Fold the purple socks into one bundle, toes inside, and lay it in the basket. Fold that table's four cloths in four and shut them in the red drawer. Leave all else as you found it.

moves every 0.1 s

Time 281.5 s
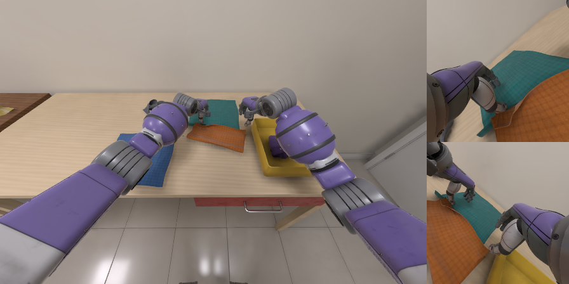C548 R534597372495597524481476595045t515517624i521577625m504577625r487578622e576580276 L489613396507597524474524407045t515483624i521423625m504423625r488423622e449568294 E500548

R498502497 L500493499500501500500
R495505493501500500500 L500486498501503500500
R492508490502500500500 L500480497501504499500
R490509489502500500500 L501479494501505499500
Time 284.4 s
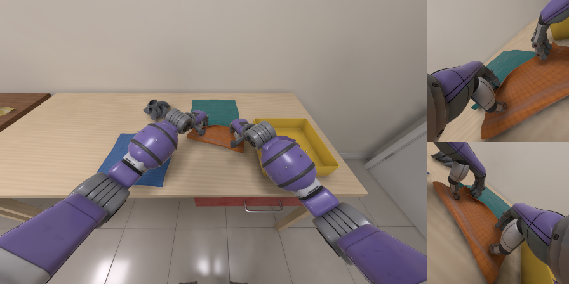C548 R524617363495596527481472594044t514518624i521577625m504577625r487578622e572591265 L488617378510596525466527410045t515483624i521423625m504423625r488423622e434582282 E500548

hold
Rt501499501
Lt501501500
hold
Rt501499500
R500501499 L499501498501500500500
R500501498 L499501495
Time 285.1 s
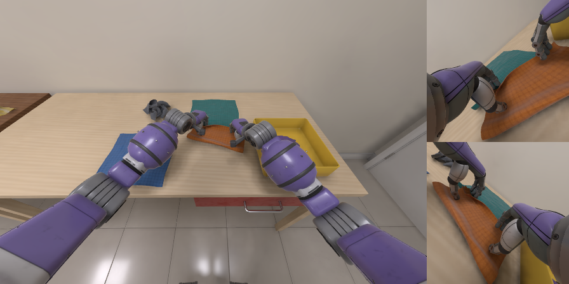C548 R525617363495596527481472594044t515517625i521577625m504577625r487578622e572591265 L488617378510596526466528410045t515483624i521423625m504423625r488423622e434583281 E500548

R499501497t501498500 L498501491
R499501496 L497501487
R499501495 L497501485
R500501495 L497501485
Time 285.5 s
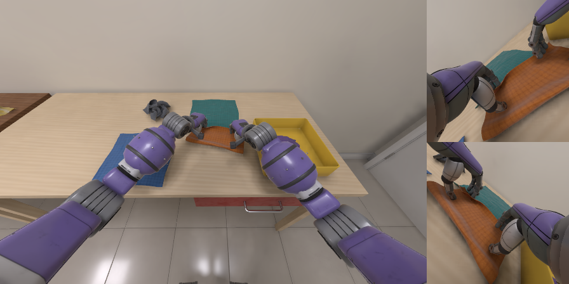C548 R524617362495596527481472594044t515518624i521577625m504577625r487578622e572592264 L487617374510596526466528410044t515482624i521423625m504423625r488423622e431585278 E500548

R500501495t500497500 L497501485
R499501495 L497501486t500503501
R499501496 L497501486
R499501496 L497502486
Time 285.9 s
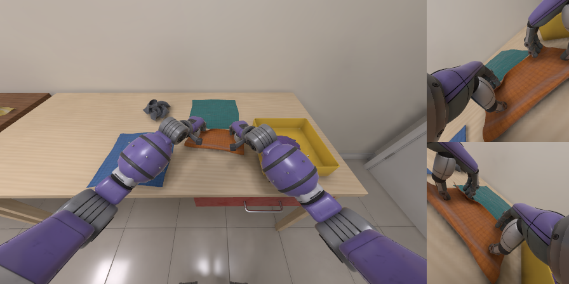C548 R524617360495596527481472594045t515517624i521577625m504577625r487578622e572593263 L485617367510596526466528410044t515482625i521423625m504423625r488423622e427588273 E500548

R499501495 L497502486
R499501495 L497502485t500504500
R498501495 L497502484t500505500
R498501495t500497500 L497502485t500505500
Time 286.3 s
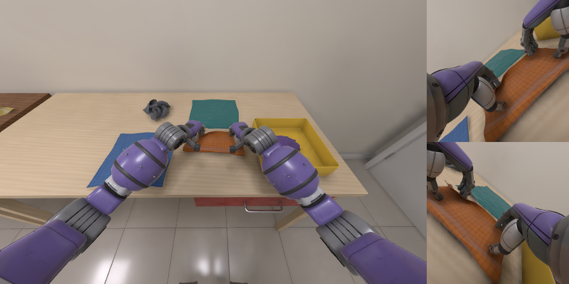C548 R523617358495596527481472594045t515517624i521577625m504577625r487578622e573593261 L484617361510596526466528410043t515481624i521423625m504423625r488423622e424590269 E500548

R498501495499500500500 L498501488t500506500
R499501497 L499502490
R499501499t500497501 L499502494
hold
